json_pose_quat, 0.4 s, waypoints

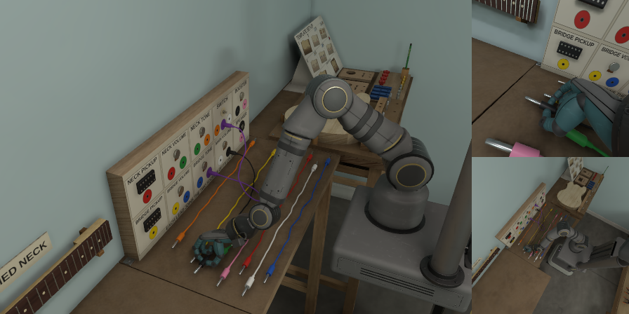R 474 285 3, 16 45 -88, 98 -16 10, 3, tips 15 27 90, 15 48 92, 6 36 54. Base. Camera 65 917 797, 37 -76 -53, -90 -43 -2
{"arm": {"position": [0.474, 0.285, 0.003], "rotation": [0.120, -0.729, -0.639, -0.215], "gripper": 0.003, "thumb": [0.015, 0.027, 0.090], "index": [0.015, 0.048, 0.092], "middle": [0.006, 0.036, 0.054]}, "base": [0.000, 0.000, 0.000]}

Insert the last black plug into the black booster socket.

{"arm": {"position": [0.483, 0.252, 0.061], "rotation": [0.183, -0.766, -0.582, -0.203], "gripper": 0.000, "thumb": [0.015, 0.034, 0.087], "index": [0.016, 0.041, 0.088], "middle": [0.006, 0.037, 0.053]}}
